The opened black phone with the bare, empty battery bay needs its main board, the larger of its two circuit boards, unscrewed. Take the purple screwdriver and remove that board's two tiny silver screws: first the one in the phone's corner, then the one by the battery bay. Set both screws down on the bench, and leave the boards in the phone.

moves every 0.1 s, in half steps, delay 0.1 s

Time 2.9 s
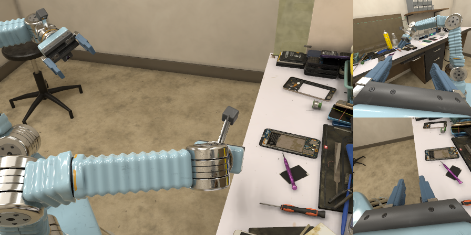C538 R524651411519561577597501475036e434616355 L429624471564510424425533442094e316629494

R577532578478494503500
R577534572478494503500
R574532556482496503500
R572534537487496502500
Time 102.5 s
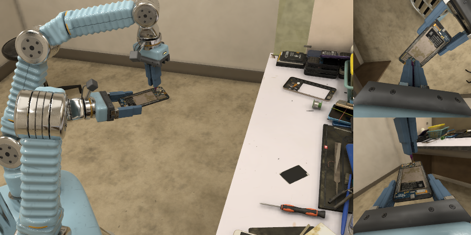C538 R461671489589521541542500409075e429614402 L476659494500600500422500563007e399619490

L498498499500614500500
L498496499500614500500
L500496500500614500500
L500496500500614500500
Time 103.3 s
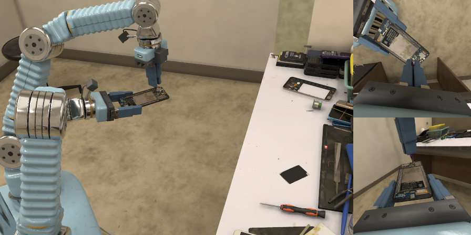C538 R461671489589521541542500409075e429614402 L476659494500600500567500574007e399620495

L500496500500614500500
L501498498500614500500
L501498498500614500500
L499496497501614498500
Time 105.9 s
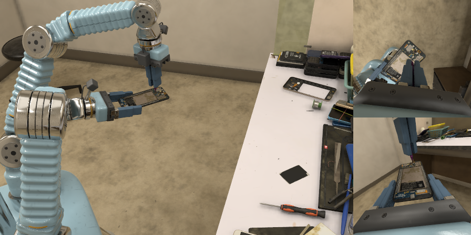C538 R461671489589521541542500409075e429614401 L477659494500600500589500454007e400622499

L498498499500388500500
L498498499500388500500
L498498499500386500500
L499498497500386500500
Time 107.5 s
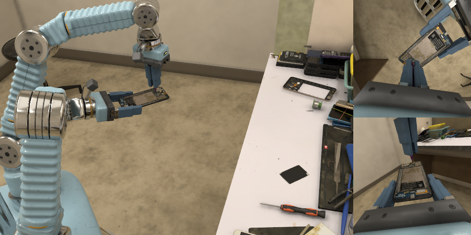C538 R461671489589521541542500409075e429614401 L476659493500600500408500538007e398618489

L501498498502386501500
L501498498502386501500
L499498497503386499500
L498498499501386498500
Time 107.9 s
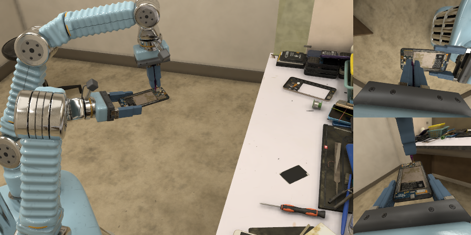C538 R461671489589521541542500409075e429614401 L476659493499600500409499460007e399618486

L498498499501386498500
L500498500500410500500
L500498500500454500500
hold
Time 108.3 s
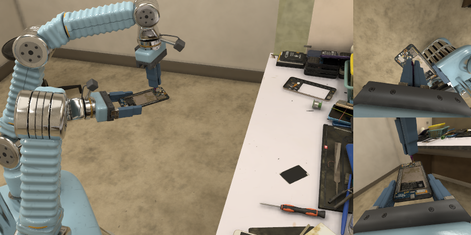C538 R461671489589521541542500409075e429614401 L477659493500600500461500408007e399617484

hold
hold
L499494497
L499492497500508500500
L499492497502546501500
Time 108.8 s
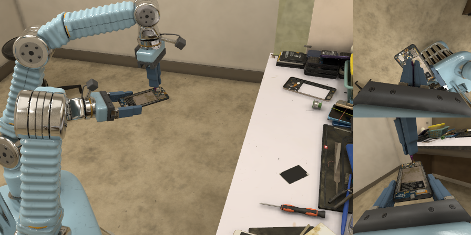C538 R461671489589521541542500409075e429614401 L477659494500600500466500406007e399617483

L498494499500586500500
L499496497500608500500
L496496499500612500500
L497498497500614500500
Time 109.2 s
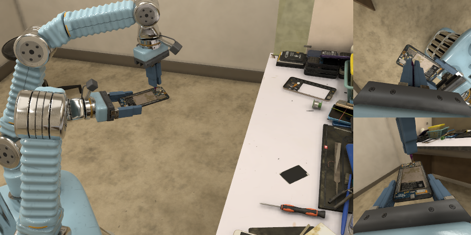C538 R461671489589520541542500409075e429614402 L477658493500600500426500433007e399618485

L498498499500612500500
L498498499500614500500
L498496499500614500500
L498496499500614500500
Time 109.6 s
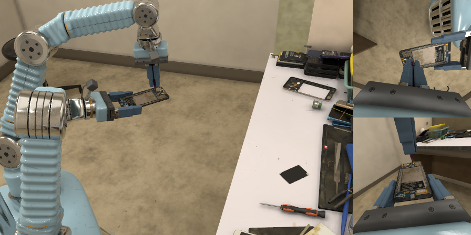C538 R461671489589521541542500409075e429614402 L476659493500600500400500508007e399618488

L498496499500614500500
L498496499500614500500
L498496499500614500500
L498498499500614500500
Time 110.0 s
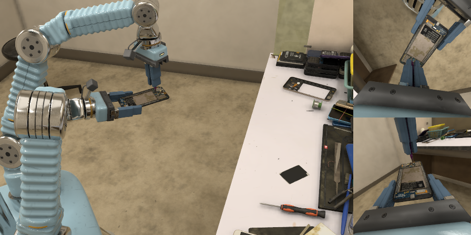C538 R461671489589521541542500409075e429614402 L476658494500600500437500578007e398619491

L500498500500614500500
L500496500500614500500
L501496498500612500500
L498498499500614500500
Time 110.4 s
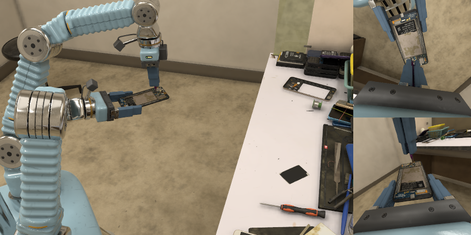C538 R461671489589521541542500409075e429614402 L476658494500600500513500599007e399620494

L498498499500614500500
L498498499501614498500
L501496498501614498500
L501496498500614500500
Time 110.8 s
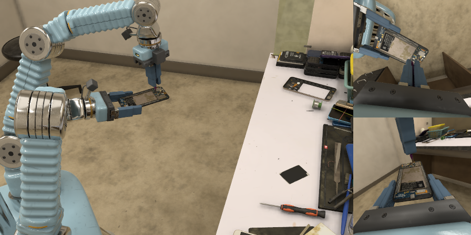C538 R461671489589521541542500409075e429614402 L476659494500600500580500560007e399621496

L501498498500614500500
L501498498500614500500
L499496497501612498500
L499496497501614498500
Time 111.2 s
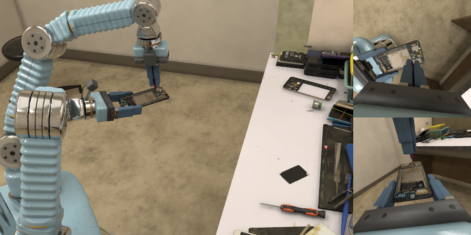C538 R461671489589521541542500409075e429614402 L477659494500600500599500483007e400622499

L499498497500614500500
L499498497502614501500
L501496498500604500500
L499496497500568500500
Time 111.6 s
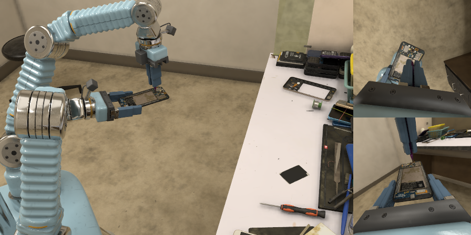C538 R461671489589521541542500409075e429614402 L477659494500600500556500417007e400623501

L499498497500528500500
hold
hold
L501500498
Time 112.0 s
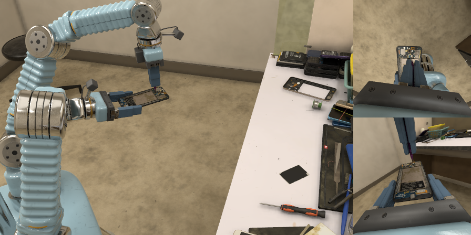C538 R461671489589521541542500409075e429614402 L477659494500600500528500404007e401624502

hold
L500500500
L498498499
hold
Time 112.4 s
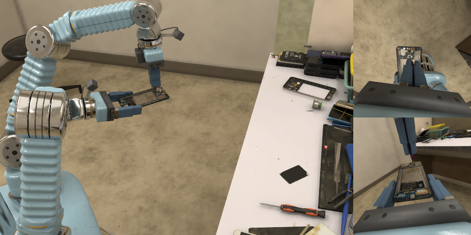C538 R461671489589521541542500409075e429614402 L477659494500600500528500404007e401624502

hold
hold
L499498497500476500500
L499498497500434500500
L498498499500400500500
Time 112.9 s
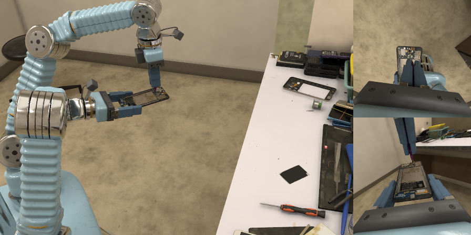C538 R461671489589521541542500409075e429614402 L477659494500600500533500406007e401623502

L498498499500388500500
L498498499500386500500
L498498499500386500500
L498498499500388500500
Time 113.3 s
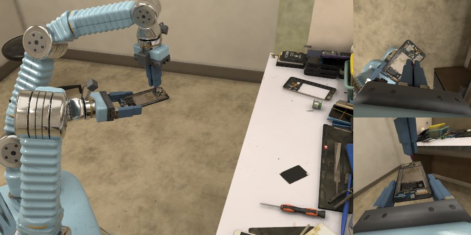C538 R461671489589521541542500409075e429614402 L477659494500600500589500454007e400622500

L498496499500386500500
L498496499500386500500
L498498499500386500500
L497500497500386500500
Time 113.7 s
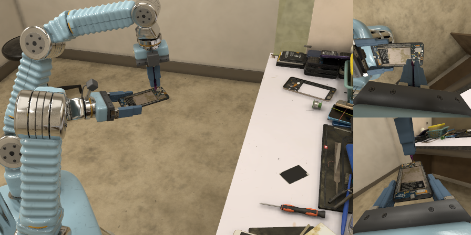C538 R461671489589521541542500409075e429614402 L476659494500600500595500531007e399621497

L497498497500386500500
L499496497500386500500
L499498497500386500500
L499498497500388500500
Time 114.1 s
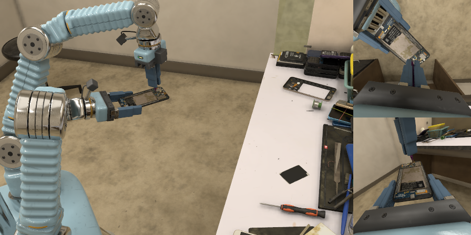C538 R461671489589521541542500409075e429614401 L476659494500600500542500591007e398620495

L499498497500386500500
L499496497500386500500
L501498498500386500500
L501498498500388500500
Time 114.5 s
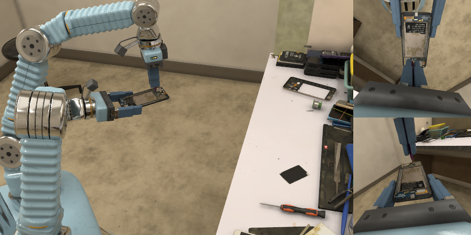C538 R461671489589521541542500409075e429614401 L476659494500600500464500593007e398619492

L501498498500386500500
L499496497500386500500
L498498499500386500500
L499498497500386500500
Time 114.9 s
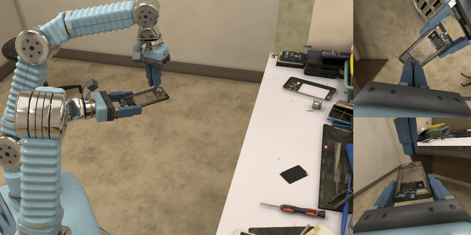C538 R461671489589521541542500409075e429614401 L476659493500600500408500539007e399618489

L501498498502388501500
L501498498502386501500
L498498499501386498500
L498498499501386498500
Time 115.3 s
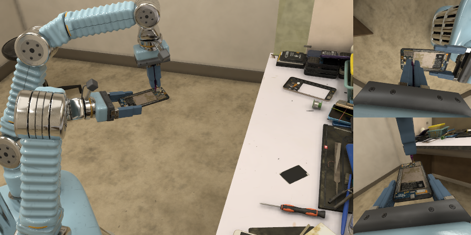C538 R461671489589521541542500409075e429614401 L477659493499600500408499460007e399618486

L500498500500386500500
L501498498500410500500
L500498500500452500500
hold
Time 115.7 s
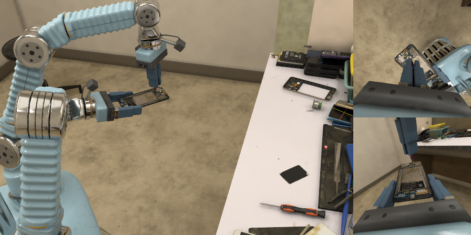C538 R461671489589521541542500409075e429614401 L477659493500600500460500408007e399617484

hold
hold
L499494497
L499490497502508501500
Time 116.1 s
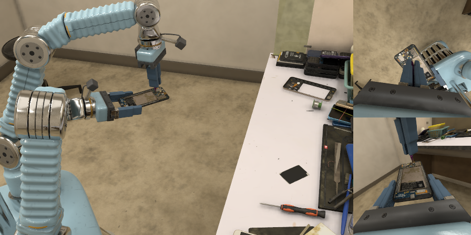C538 R461671489589521541542500409075e429614401 L477659494500600499466499406007e399617483

L497492497503546499500
L499496497500586500500
L498496499500608500500
L498496499500612500500
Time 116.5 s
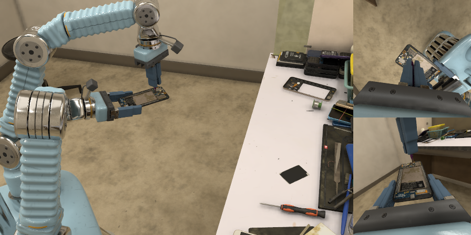C538 R461671489589520541542500409075e429614402 L477658493500600500432500427007e399617484

L496496499500612500500
L497498497500614500500
L498498499500614500500
L498496499500614500500
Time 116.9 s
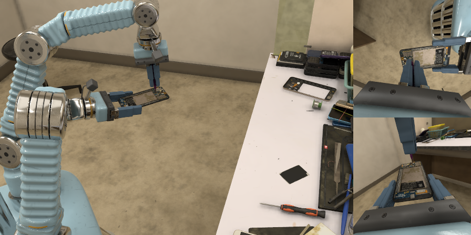C538 R461671489589521541542500409075e429614402 L476658493500600500400500498007e399618487

L498496499500614500500
L498496499500614500500
L498498499500614500500
L498496499500612500500
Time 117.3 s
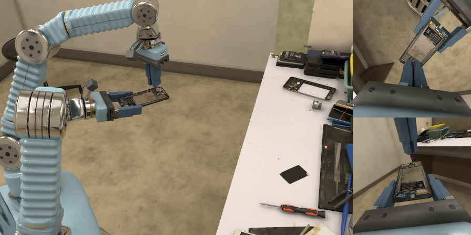C538 R461671489589521541542500409075e429614402 L476658493500600500430500571007e398618490

L498496499500612500500
L500496500500614500500
L500498500500616500500
L501498498502614501500
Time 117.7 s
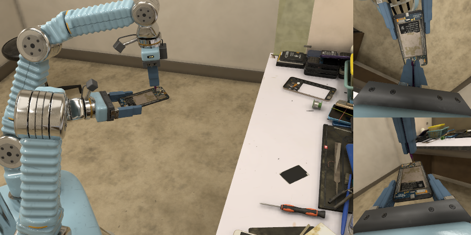C538 R461671489589521541542500409075e429614402 L476658494500600499502501600007e399619493

L498498499502612501500
L498498499500612500500
L500498500500614500500
L501496498500616500500
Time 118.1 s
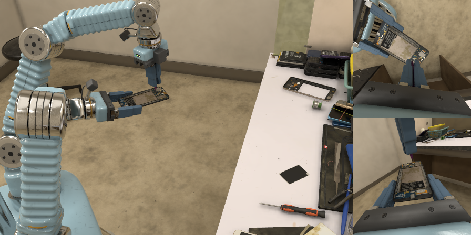C538 R461671489589521541542500409075e429614402 L476658494500600500573500568007e399620495

L501496498500614500500
L499496497500614500500
L501498498500614500500
L499498497500614500500
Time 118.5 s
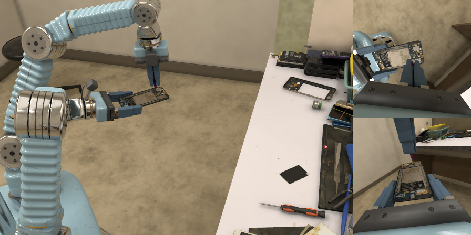C538 R461671489589521541542500409075e429614402 L476658494500600500600500494007e400621498

L499498497500614500500
L499496497501614498500
L501496498500614500500
L499496497500606500500
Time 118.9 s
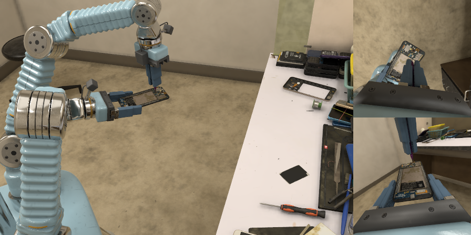C538 R461671489589521541542500409075e429614402 L477658494500600500564500423007e400623500

L499498497500570500500
hold
hold
hold
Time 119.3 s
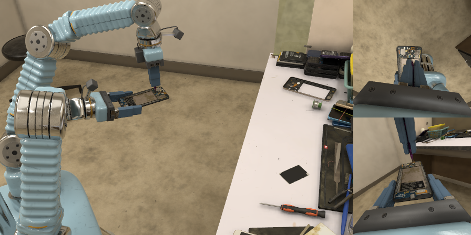C538 R461671489589521541542500409075e429614402 L477658494500600500528500404007e401624502

L499500497500500500500
L499502497
hold
L500498500
hold
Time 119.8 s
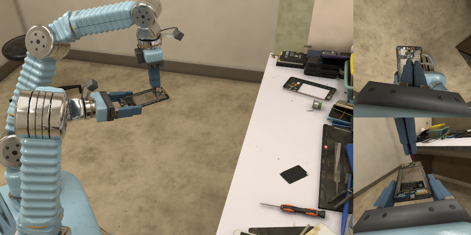C538 R461671489589521541542500409075e429614402 L477659493500600500528500404007e401624502

hold
hold
L499498497500476500500
L499498497500434500500
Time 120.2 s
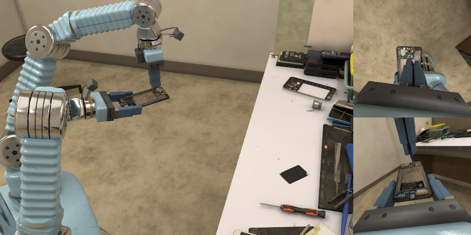C538 R461671489589521541542500409075e429614402 L477659494500600500528500404007e401624502

L498498499500402500500
L498498499500388500500
L498498499500386500500
L498498499500386500500
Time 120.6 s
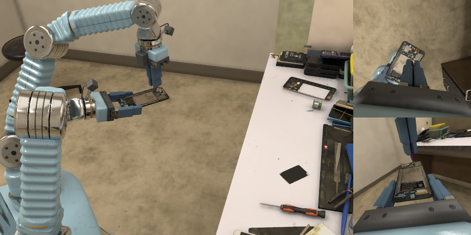C538 R461671489589521541542500409075e429614401 L477659494500600500578500437007e400623500

L498498499500386500500
L498498499500386500500
L498498499500388500500
L496498499500386500500
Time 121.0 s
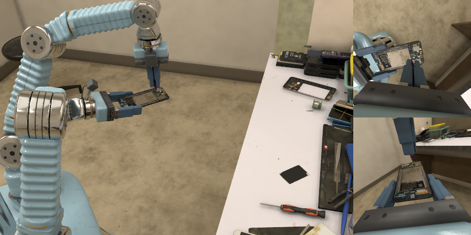C538 R461671489589521541542500409075e429614401 L477659494500600500599500512007e399621498

L497498497500386500500
L497498497500386500500
L499498497500386500500
L499498497500386500500
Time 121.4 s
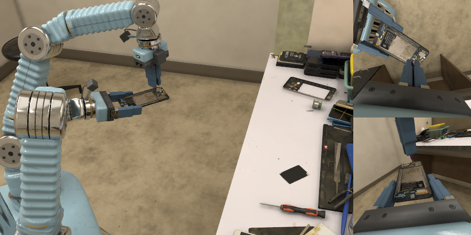C538 R461671489589521541542500409075e429614401 L476659494500600500560500580007e398620495

L499498497500386500500
L499498497500386500500
L499498497500386500500
L501498498500388500500
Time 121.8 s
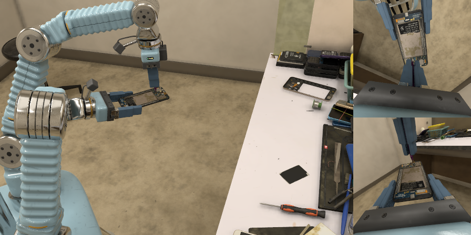C538 R461671489589521541542500409075e429614401 L476659494500600500483500599007e398619493

L501498498500388500500
L501498498500386500500
L499498497500386500500
L498498499500386500500
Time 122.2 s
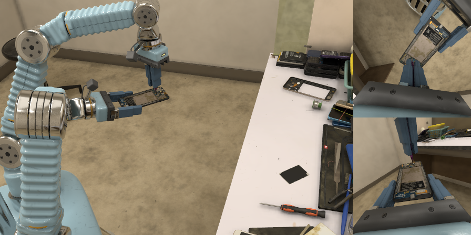C538 R461671489589521541542500409075e429614401 L476659493500600500418500557007e399618490

L498498499500388500500
L501498498502386501500
L501498498502386501500
L499498497501386498500
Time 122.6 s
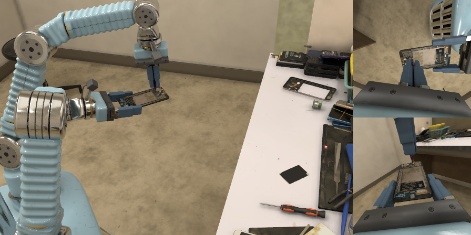C538 R461671489589521541542500409075e429614401 L476659493500600500402500480007e399618487

L498498499501386498500
L500498500500386500500
L501498498500410500500
L500498500500454500500
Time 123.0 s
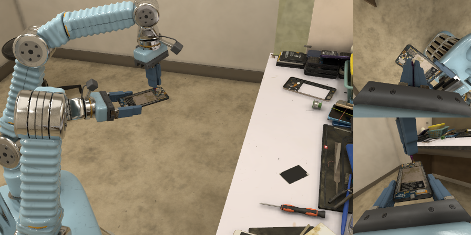C538 R461671489589521541542500409075e429614401 L476659493500600500447500415007e399617484

hold
hold
L499498497
L498496499500500500500
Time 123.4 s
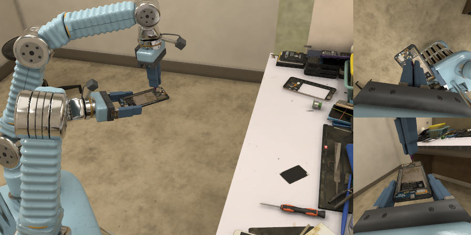C538 R461671489589521541542500409075e429614401 L477659494500600499465499406007e399617484

L498494499
L499492497502506501500
L499492496502544501500
L499494496500586500500
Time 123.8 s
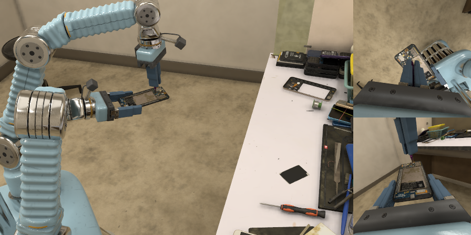C538 R461671489589520541542500409075e429614402 L477659493500600500461500408007e399617484

L498498499500608500500
L496498499500614500500
L496496499500614500500
L496496499500612500500
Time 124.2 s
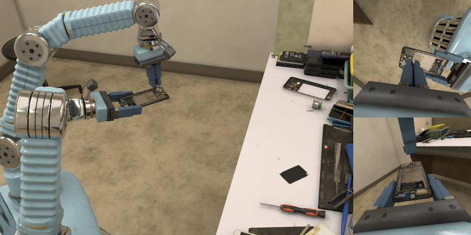C538 R461671489589521541542500409075e429614402 L476658493500600500408500460007e399618486

L498498499500612500500
L499498497500612500500
L498496499500612500500
L498496499500614500500
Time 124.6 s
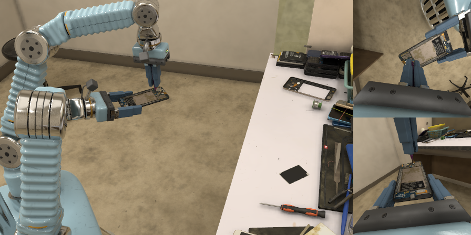C538 R461671489589521541542500409075e429614402 L476659493500600500407500537007e399618489

L498496499500614500500
L498496499500614500500
L498496499500614500500
L499498502500614500500
